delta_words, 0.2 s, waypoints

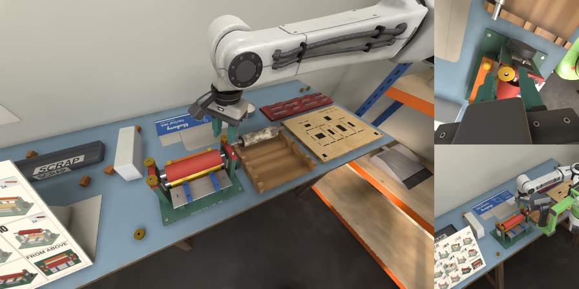R 21 305 294, 0 100 1, 83 0 -56, 36. Base. Head -25 50. Camera 478, 0 76 64, 100 0 0

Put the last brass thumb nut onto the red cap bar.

R left 14 up 15 near 13 ccw 4 open 1 B500500500
